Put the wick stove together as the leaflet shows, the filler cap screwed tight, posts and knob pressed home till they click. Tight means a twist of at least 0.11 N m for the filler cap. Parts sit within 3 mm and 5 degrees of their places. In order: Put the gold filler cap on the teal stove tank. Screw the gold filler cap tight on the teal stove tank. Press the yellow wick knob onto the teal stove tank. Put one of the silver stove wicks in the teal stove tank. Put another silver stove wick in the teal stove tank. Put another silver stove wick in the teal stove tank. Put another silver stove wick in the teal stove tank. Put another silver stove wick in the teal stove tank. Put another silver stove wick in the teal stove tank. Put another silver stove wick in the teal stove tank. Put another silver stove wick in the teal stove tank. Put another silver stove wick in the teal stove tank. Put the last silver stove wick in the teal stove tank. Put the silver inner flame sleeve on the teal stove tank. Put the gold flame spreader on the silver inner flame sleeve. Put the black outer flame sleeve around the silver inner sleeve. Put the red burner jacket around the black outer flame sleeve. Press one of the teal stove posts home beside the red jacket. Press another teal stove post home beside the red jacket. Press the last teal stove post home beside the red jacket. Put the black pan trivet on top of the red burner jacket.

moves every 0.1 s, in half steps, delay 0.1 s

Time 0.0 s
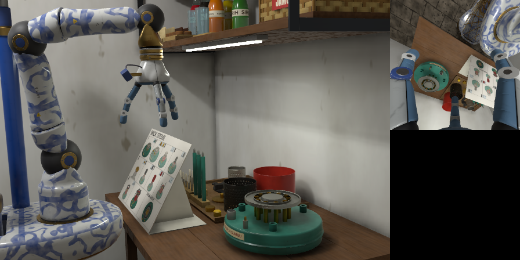C509 R473540536499600500463499593142t500418647i571541647m429541647e393487543

hold
Rt500506500i495497500m505497500
R500498500t500512500i490494500m510494500
Rt500511500i490494500m510494500
R500498500t500509499i491495499m509495499
Rt500506500i491495500m509495500
Rt500505500i490495500m510495500
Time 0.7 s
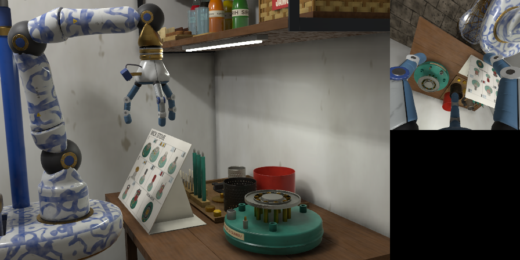C509 R473540536499600500463499593115t500434647i556532647m444532647e393487543

Rt500506500i490494500m510494500
Rt500507500i490494500m510494500
R500496500t500508500i490494500m510494500
R500486500t500508500i490494500m510494500e500486500
R500476500t500508500i490494500m510494500e500474500
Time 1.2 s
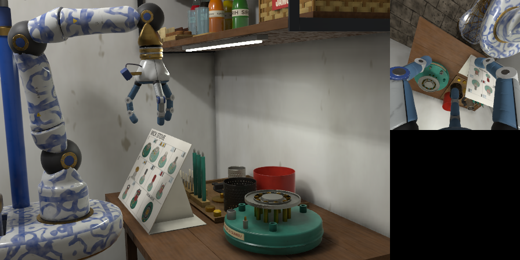C509 R473539536499600500463499593084t500444647i541524647m459524647e393486544

R500476500t500508500i490494500m510494500e500474500
Rt500508500i489494500m511494500e500486500
Rt500511500i490494500m510494500
Rt500512500i495497500m505497500
Rt500512500i496498500m504498500
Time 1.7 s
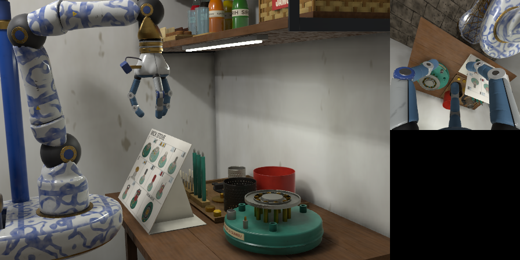C509 R473536536499600500463499593052t500460647i527515647m473515647e393482544

Rt500509500i499499500m501499500
Rt500508497i487492495m513492495
Rt500519492i474485486m526485486 B501501500
Rt500501500i500501500m500501500 B505508501
Rt500497503i511507505m489507505 B514520501
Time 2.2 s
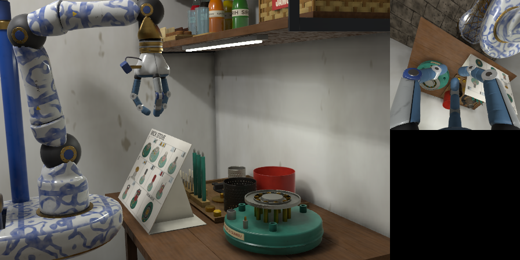C509 R473536537499600501463499593013t500478642i510506640m490506640e393482545

B523532502
B529539502
B529540503
B525535502
B517524502
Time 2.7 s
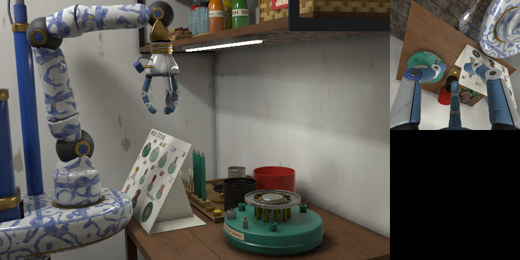C509 R479536561499600500462500593041t500471647i525515647m475515647e399482567

hold
hold
hold
hold
hold
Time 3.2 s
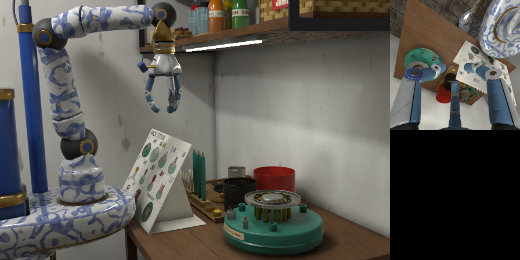C509 R480536563499600500462499593041t500471647i525515647m475515647e400482570

hold
hold
hold
R521506516500502496500
R543516534503504492500
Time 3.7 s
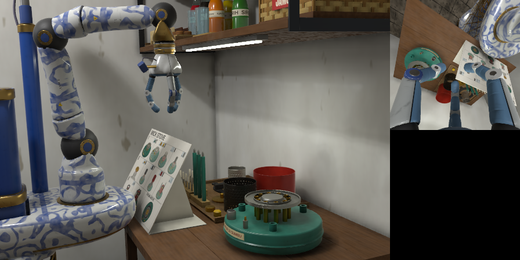C509 R481536564500600501463500593041t500471647i525515647m475515647e401482570

R558530553505508486500
R559542565508514481500
R556548573508518479500
R554550579510520479500
R549550584510522481500
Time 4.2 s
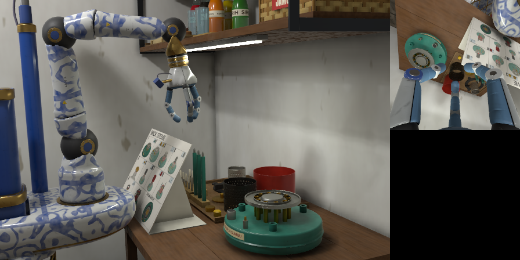C509 R497547582515599505475499597041t500471647i525515647m475515647e406481575

R545550584511524483500
R543550588511524487500
R541550590511526491500
R537548591511526493500
R535548591510526497500
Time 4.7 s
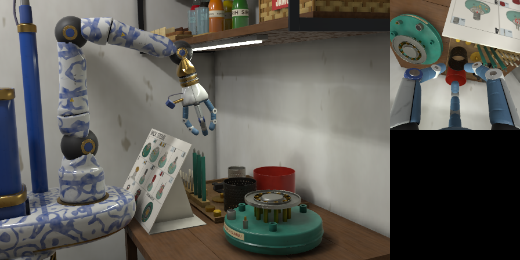C509 R508560604526596508497492600041t500471647i525515647m475515647e414480584

R535548593510526501500
R534548595508526505500
R530546597505526506500
R530544597505526510500
R528542599505526514500
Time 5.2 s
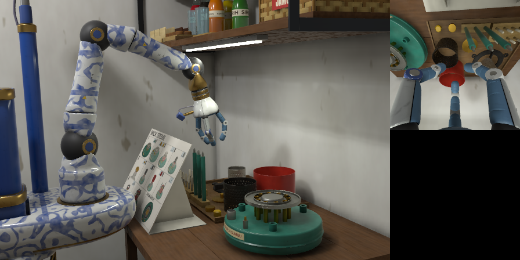C509 R516572629523597507522488597041t500471647i525515647m475515647e429483601

R528544599503524516500
R526542598499522518500
R526542598498520520500e563558587
R524542600496518520500e563570583
R522540598496514520500e564578573
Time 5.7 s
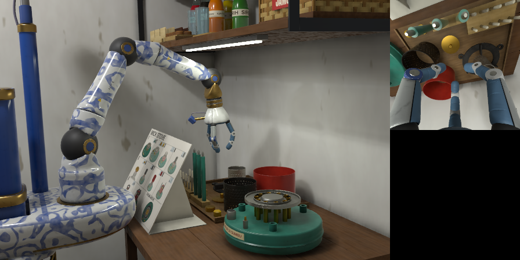C509 R522584655506600501542496590041t500471647i525515647m475515647e447498624

R517538582499508514500
R513532563500504506500
R507518535
R503506512
hold
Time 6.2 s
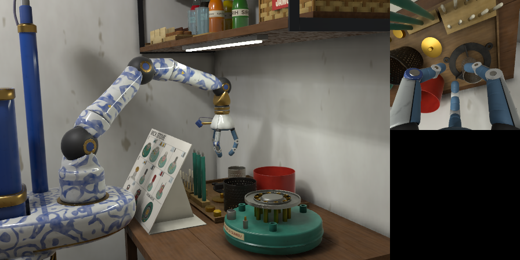C509 R525590669500600499546501589041t500471647i525515647m475515647e455509633

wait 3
R500498500
R500498500
hold
hold
R508494473500492500500
R515492443500484500500
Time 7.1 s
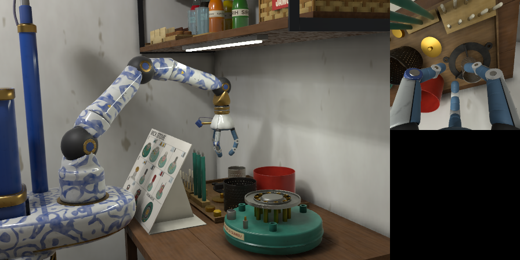C509 R525590668500600500546500589041t500471647i525515647m475515647e455508632

R518494425500474500500
R516502423500466500500
R514506427500462500500
R510506431500460500500
R505504434498462500500
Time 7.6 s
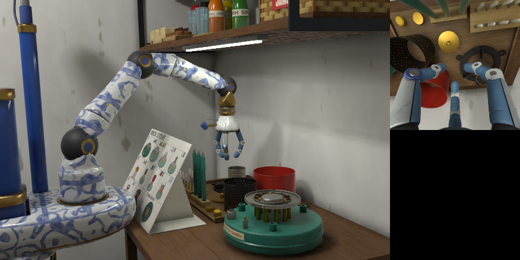C509 R529590650500600500519500598041t500471647i525515647m475515647e456503622

R501504438498462500500
R497506440498462500500
R493508441500462500500
R485508443500462500500
R479508444500462500500
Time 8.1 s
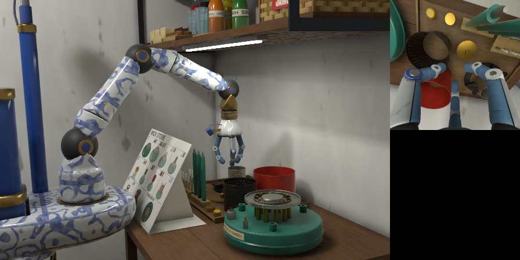C509 R529592633500600500484500599041t500471647i525515647m475515647e456498613

R468510447498462500500
R460514449498462500500
R445518455500462500500e468474477
R435524463500464502500
R438534477498472502500
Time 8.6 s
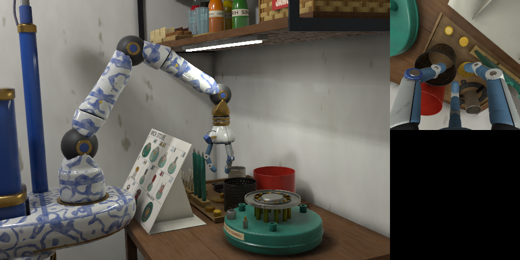C509 R518596620500600501451500587041t500471647i525515647m475515647e448491605

R449540486498482500500
R470528496
R490510499500498500500
hold
hold
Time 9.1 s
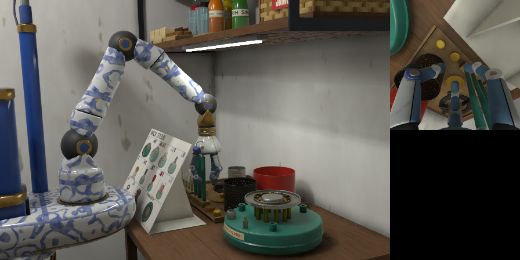C509 R509602618500600500441500581041t500471647i525515647m475515647e446490604

R489506489500510502500
R480514480500518500500
R478530478500520500500
R479546482500516500500
R489566491500510500500
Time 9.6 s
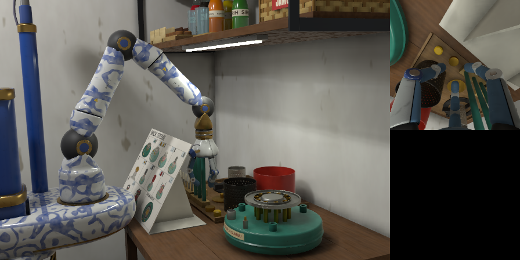C509 R505607614500600500451500587041t500471647i525515647m475515647e446490604

R496574498
R500566498
R500550500
R498534500
R500522500
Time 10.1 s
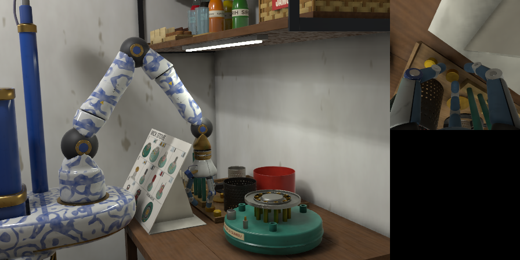C509 R504623613500600500454500589041t500471647i525515647m475515647e456496607

R500512500
R498510498
R503508492m498500502
R507508487
R507508489m497498502
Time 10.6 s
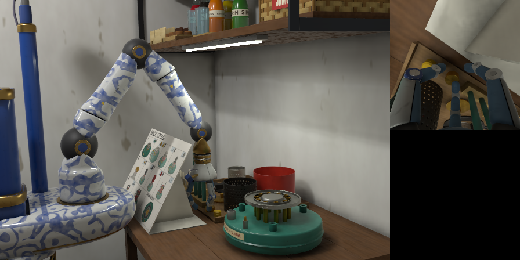C509 R505624613501600501453500588041t500471647i525515647m477517645e456496606

R503506492m497497502
R500492496
R502480496
R506474502498496502500m498496501
R507478509498488502500m500498500
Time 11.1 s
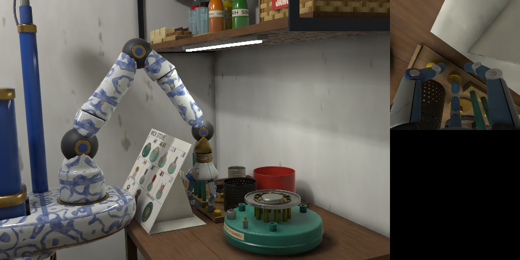C509 R506622612500600501453500588042t500471647i525515647m474515647e455495605

R513490517500480500500m501500499
R518498522500474500500
R518500520500474500500
R515500515500478500500e507508511
R507502509500488500500e503504510
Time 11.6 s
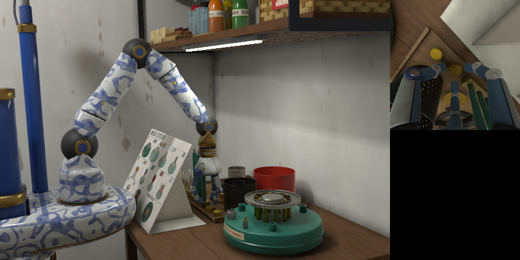C509 R510620616500600500437500578042t500471647i525515647m475515647e456496606

R502500504500496500500
hold
hold
R498506504500508500500
R496512506500514500500
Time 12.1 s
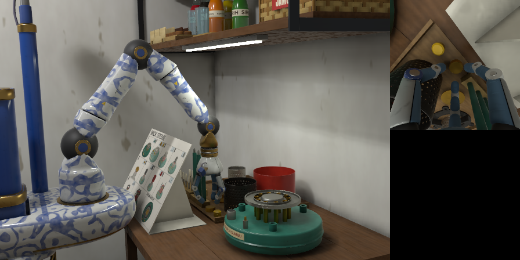C509 R510620617500600500436500577042t500471647i525515647m475515647e457497607

R496522504500512500500
R498528502500508500500
R500530502
R500524502
R500514500
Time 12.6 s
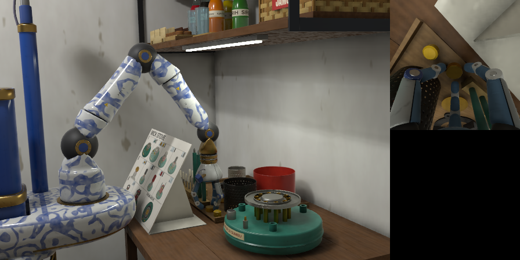C509 R509627618500600500441500581042t500471647i525515647m475515647e460500609

hold
hold
Rt500505500i496497500m504497500
hold
Rt500505500i495497500m504498500
Rt500505500i495497500m505498500
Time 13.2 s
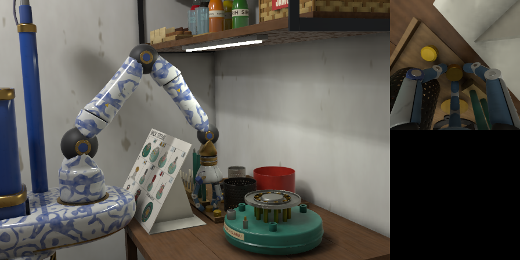C509 R509627618500600500441500581034t500475647i522513647m478512647e460500609

Rt500505500i495497500m504498500
Rt500501500i499499500m501500500
Rt500510495i486492493m512492493
Rt500520490i475485484m524486485
Rt500526485i467481476m531481478
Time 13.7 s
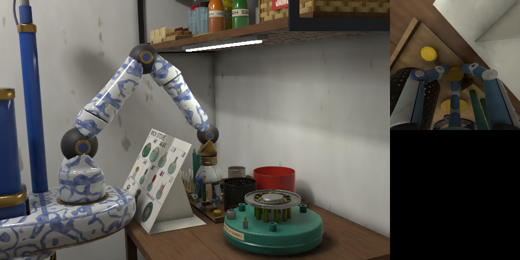C509 R509627618500600500441500581028t500479646i519511647m481511646e461500609

Ri469481478m530482479
R500486500
R500462500
R500442500
R500434498
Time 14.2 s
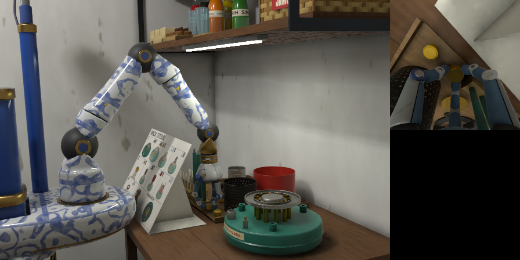C509 R509622618500600500441500581026t500480646i518511646m481511645e456497608

R500432498
R498430500
R504432494500506500500
R518434481500514500500
R535448463500532500500
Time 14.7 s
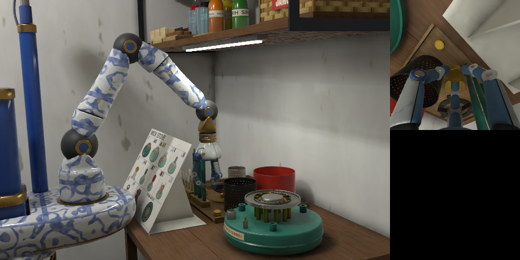C509 R510604617500600500443500582026t500480646i518511646m481511645e447490604

R549470444500552502500
R552488434500564502500
R544496431500568500500e528516502
R533496435500568500500
R527496438500568500500
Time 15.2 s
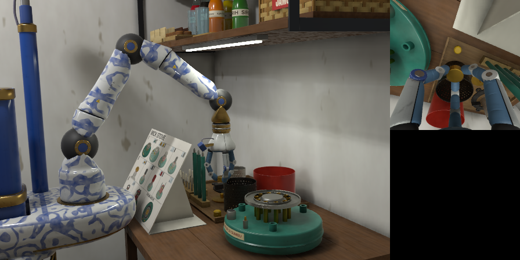C509 R522598602500600500491500600026t500480646i518511646m481511645e453493603

R521496436500570500500
R515494435498570498500
R509492435498568498500
R507492434500568500500
R502494432500568500500
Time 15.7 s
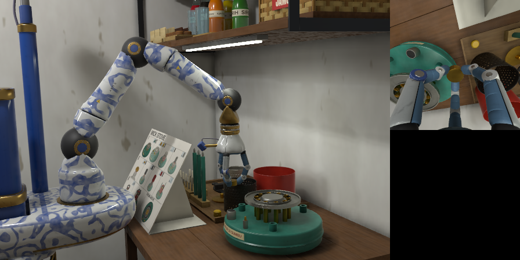C509 R527597585500600500552500586026t500480646i518511646m481511645e457495600

R496494427500568500500i471480479
R491494419500568500500
R485496410500568500500e511506487
R483508416498552500500e515510487
R483526442498528500500e517512487
